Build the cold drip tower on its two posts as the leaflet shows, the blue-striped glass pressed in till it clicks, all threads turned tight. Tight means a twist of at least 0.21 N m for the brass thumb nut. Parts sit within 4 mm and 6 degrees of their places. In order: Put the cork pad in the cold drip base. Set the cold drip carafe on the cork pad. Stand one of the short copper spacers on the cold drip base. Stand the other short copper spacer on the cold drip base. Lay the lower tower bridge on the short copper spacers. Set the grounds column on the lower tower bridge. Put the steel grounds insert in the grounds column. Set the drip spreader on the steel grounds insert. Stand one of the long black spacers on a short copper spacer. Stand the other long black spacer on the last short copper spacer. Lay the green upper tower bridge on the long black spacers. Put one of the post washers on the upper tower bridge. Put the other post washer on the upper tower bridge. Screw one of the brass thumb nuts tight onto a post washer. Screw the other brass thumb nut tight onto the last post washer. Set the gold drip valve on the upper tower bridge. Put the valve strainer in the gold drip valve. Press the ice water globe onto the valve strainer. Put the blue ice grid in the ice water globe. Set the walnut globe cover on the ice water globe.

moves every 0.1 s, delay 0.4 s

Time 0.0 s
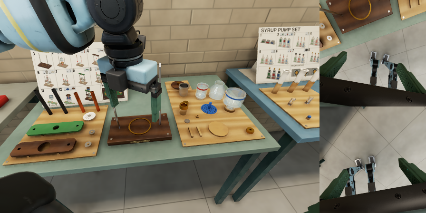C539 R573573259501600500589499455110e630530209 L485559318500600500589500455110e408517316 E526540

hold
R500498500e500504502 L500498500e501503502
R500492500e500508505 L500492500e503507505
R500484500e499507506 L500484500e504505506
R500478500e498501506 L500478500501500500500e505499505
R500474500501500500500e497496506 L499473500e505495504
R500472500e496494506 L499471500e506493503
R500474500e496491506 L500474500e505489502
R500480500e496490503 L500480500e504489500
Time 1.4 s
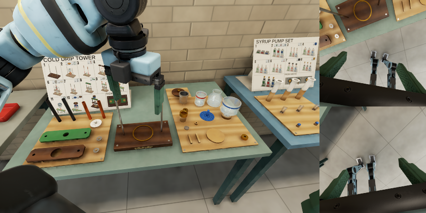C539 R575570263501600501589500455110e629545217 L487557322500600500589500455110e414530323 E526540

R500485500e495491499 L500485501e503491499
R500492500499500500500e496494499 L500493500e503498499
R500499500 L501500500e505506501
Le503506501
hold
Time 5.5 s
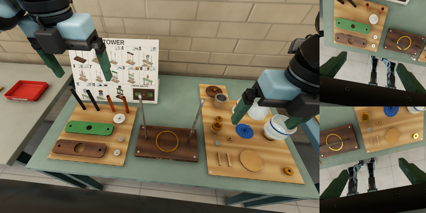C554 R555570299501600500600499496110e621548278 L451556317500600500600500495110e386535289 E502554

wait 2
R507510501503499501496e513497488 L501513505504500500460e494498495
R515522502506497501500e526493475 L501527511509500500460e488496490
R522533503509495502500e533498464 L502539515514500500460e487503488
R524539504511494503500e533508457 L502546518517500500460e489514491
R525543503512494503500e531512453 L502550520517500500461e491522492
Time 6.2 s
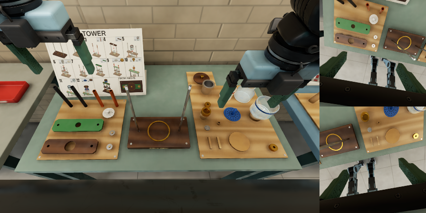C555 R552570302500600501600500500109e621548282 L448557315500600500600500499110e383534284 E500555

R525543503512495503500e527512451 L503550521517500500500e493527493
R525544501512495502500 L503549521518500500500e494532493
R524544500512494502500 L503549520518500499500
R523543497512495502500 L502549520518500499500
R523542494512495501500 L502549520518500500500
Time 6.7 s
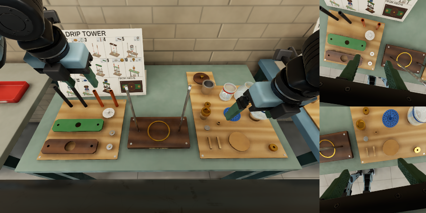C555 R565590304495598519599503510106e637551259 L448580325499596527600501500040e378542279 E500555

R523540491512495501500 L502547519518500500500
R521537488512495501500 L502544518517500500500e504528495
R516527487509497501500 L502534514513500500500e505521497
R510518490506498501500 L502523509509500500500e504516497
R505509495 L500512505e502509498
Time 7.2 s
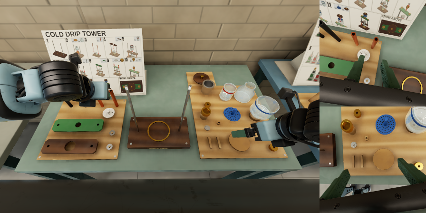C555 R579616302489590541597502522106e646548235 L450610337500580560600500500037e377560275 E500555

Le500503499
R500500500
hold
R500501501
R499507506 L500500500501500500500
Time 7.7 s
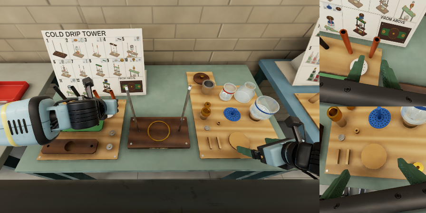C555 R584625297486586550596500526106e647544228 L450621341500571570600500500037e379567274 E500555

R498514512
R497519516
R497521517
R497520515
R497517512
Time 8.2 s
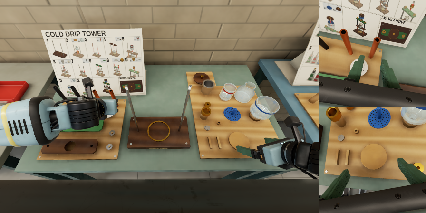C555 R584627299486586550597500526106e646548230 L450620341500570571600500500037e379567274 E500555

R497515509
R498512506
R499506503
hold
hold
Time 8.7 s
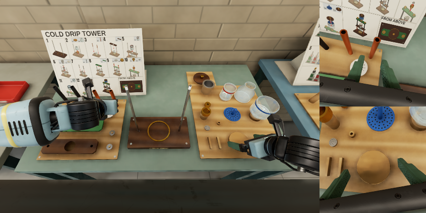C555 R582637307486586550597500526106e644557237 L450620341500570571600500500037e379567274 E500555

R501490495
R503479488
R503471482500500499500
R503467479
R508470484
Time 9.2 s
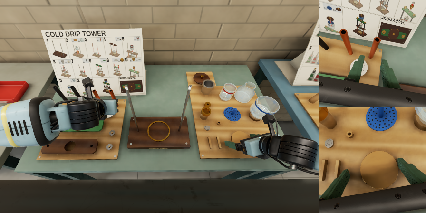C555 R582638307486586549597500526106e644557237 L450621341500570571600500500037e379567274 E500555

R514478493
R513496505
R508513514
R500525516
R492529514
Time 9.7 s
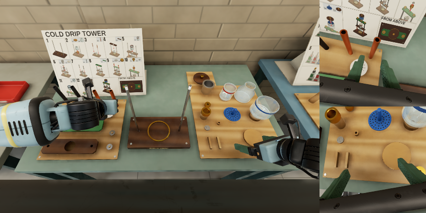C555 R585624299487586550597499526106e647544227 L450620341500570571600500500037e379567274 E500555

R492525511
R495519509
R497515508
R498513507
R499508504
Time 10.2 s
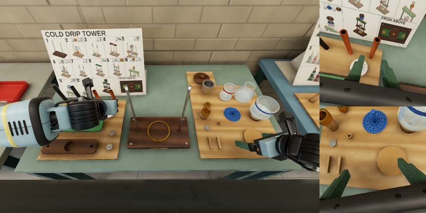C555 R586633306487586549596500526106e645553234 L450621341500571571600500500037e379567274 E500555

R499505502
hold
L501501501
R500502500
R501492494
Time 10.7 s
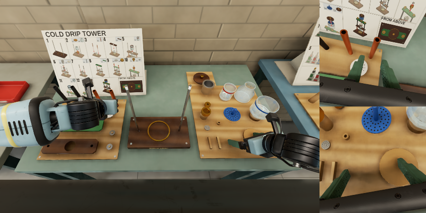C555 R585638309488586550597498526106e644557238 L451620341500570571600500500037e379567274 E500555

R505480488500500502500
R515476488500506502500
R524482493499512501500
R527497504499515501500
R525510512500514501500
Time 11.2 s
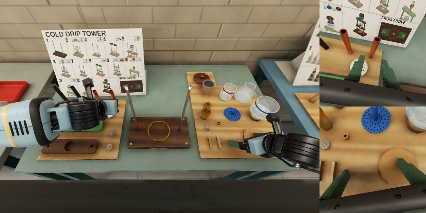C555 R585636307488586550597499526106e645553234 L451621341500571571600500500037e379567274 E500555

R516516514500510501500
R506517512500505501500
R501516510
R500514508e497508510
R500508505
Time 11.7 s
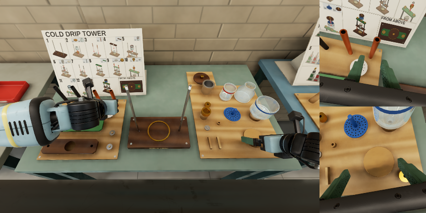C555 R598633308497586551600501504106e646550232 L451621341500570571600500500037e379567274 E500555

hold
hold
hold
R501499499501501499500
R501499499501501498500
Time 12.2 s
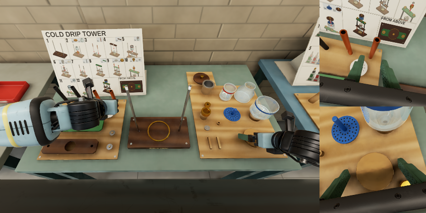C555 R598640313498586551600502501106e645554236 L451621341500570571600500500037e379567274 E500555

R501499499
hold
hold
hold
R500500500500501500460
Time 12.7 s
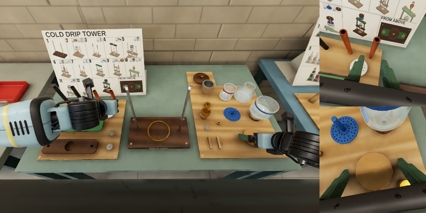C555 R599640312500585552600500500106e645554236 L451621341500570571600500500037e379567274 E500555

R500500500500501500460
R500500500500500500460
R500500500500500500460
R500500500500500500490
R500500500500500500490
R499494500500500500490
R497482500
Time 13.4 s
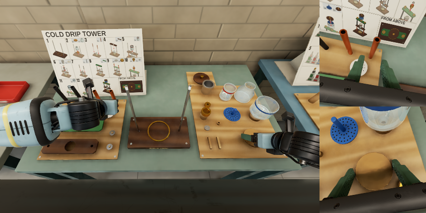C555 R599639312500585552600500500080e645554236 L451621341500570571600500500037e379567274 E500555

R488473498
R472472496
R459477495
R451483494
R448489493
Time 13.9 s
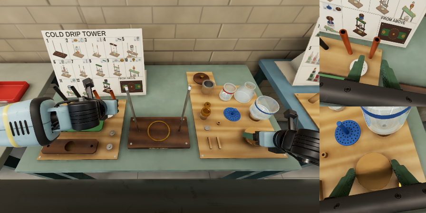C555 R596633312500585552600500500080e645552235 L451621341500570571600500500037e379567274 E500555

R447493492e481531537
R446495492
R446496492
R446498491
R447500490
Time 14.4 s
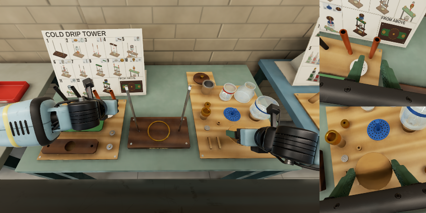C555 R570624308500585552600500500080e639564248 L451621341500570571600500500037e379567274 E500555

R447501490
R446502490e447524536
R446503492499500500500e445509541
R446504495e444497542
R448506503e445487540
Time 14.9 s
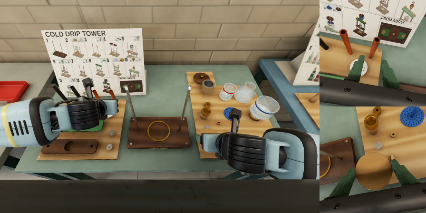C555 R541623303500585552600500500080e617583269 L451621341500570571600500500037e379567274 E500555

R451507514e449479536
R457509525e458472531
R466509535e469474522
R477508536e481485511
R486506528
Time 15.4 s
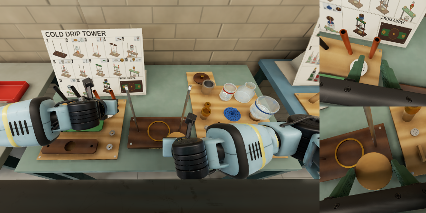C555 R512626304501585552600499499080e587581291 L451621341500570571600500500037e379567274 E500555

R493503517
R498501507
hold
hold
hold
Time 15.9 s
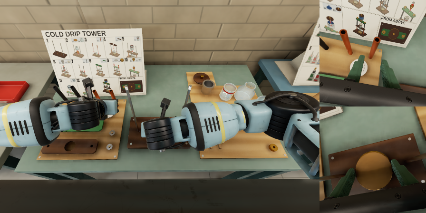C555 R500630319501586552600500499080e576573297 L451621341500570571600500500037e379567274 E500555

R500502500
R500504499
R500505499
R500505499501500500500
R500505499
R500506499
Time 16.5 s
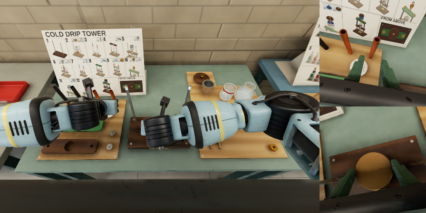C555 R500630320500586552600500500080e576574297 L451621341500570571600500500037e379567274 E500555

R500506499
R500506500
R500505500
R500505500
R500504500
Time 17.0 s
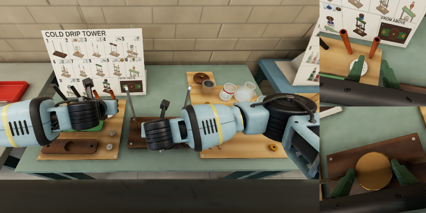C555 R500633319500585552600500500080e576575296 L451621341500570571600500500037e379567274 E500555

hold
R500501500
hold
hold
R500501500500500500517
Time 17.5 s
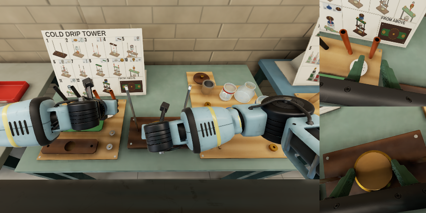C555 R500636319501585553600500500080e575576296 L451621341500570571600500500037e379567274 E500555

hold
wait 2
R500494496
R500484490
R504474483
R510467475e507483506
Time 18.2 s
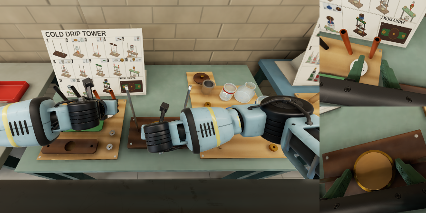C555 R500636319501585553600499500097e575576296 L451621341500570571600500500037e379567274 E500555

R521467473e514473508
R533473477e525466507
R544480484500500500500e538470500
R549486493
R552490501
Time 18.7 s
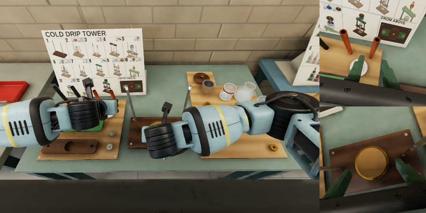C555 R503624310500585553600500500097e579569298 L451621341500570571600500500037e379567274 E500555

R552491508
R550491514
R549492518
R548492521
R547493524
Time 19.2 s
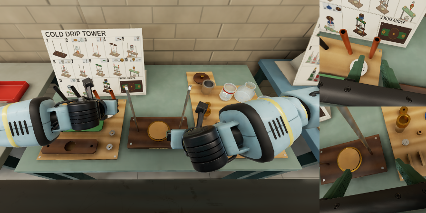C555 R528614305500585553600500500097e606556292 L451621341500570571600500500037e379567274 E500555

R545493527
R544494529
R543495531501500500500
R542496532
R541497533
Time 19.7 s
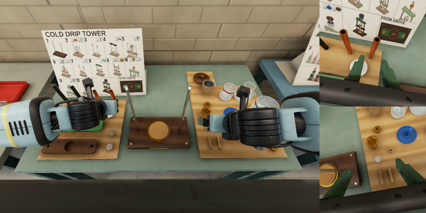C555 R555610316500585552600500500097e630547271 L451621341500570571600500500037e379567274 E500555

R541499535
R540501535
R540502534
R540502533
R540503530
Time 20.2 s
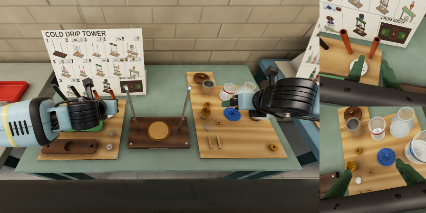C555 R578608334500585553600500500097e638544259 L451621341500570571600500500037e379567274 E500555

R534502525
R525501517
R515500510
R506500504
hold
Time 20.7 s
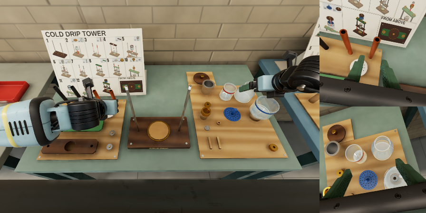C555 R600609351500585553600501500097e638544259 L451621341500570571600500500037e379567274 E500555

R500500500
hold
R500500500500500500473
hold
hold
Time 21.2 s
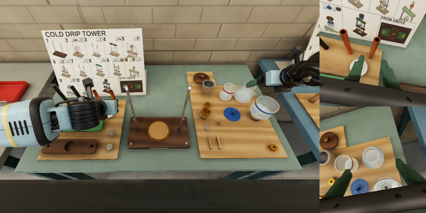C555 R605609355500585553600500500097e638544259 L451621341500570571600500500037e379567274 E500555

hold
hold
hold
R500503503e498497504
R499510509
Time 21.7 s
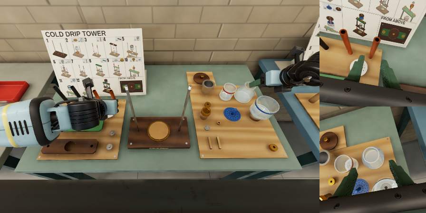C555 R605609355500585553600500500070e638544259 L451621341500570571600500500037e379567274 E500555

R498516515
R499521517500499499500
R499520517
R500518513
R500515510
R500513508
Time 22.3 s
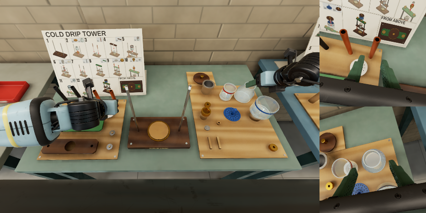C555 R605616361500585553600500501070e635546265 L451621341500570571600500500037e379567274 E500555

R500509506
hold
hold
hold
hold
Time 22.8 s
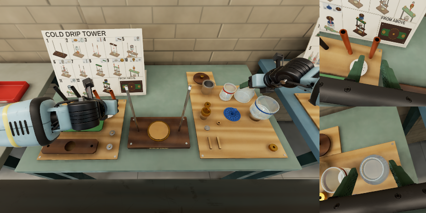C555 R605624366500585553600500501070e630549270 L451621341500570571600500500037e379567274 E500555

R500500500500500500460
R500500500500500500460
R500500500500500500460
R500500500500500500460
R500498500500500500490
R500488500500500500490
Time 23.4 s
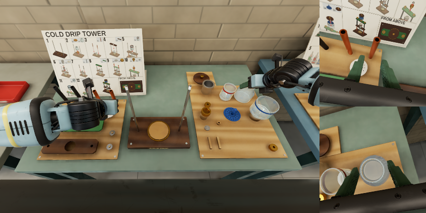C555 R605624366500585553600500501049e630549271 L451621341500570571600500500037e379567274 E500555

R500474499501500500490
R498460496
R494452492
R488454483
R481461474e509484486
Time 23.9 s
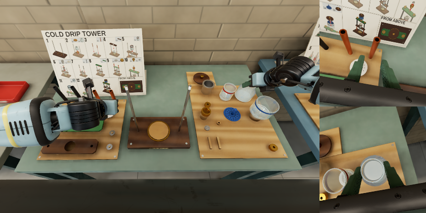C555 R605616366500585553600499501047e632547269 L451621341500570571600500500037e379567274 E500555

R475473467
R470486463
R466497461
R464504462
R463510463
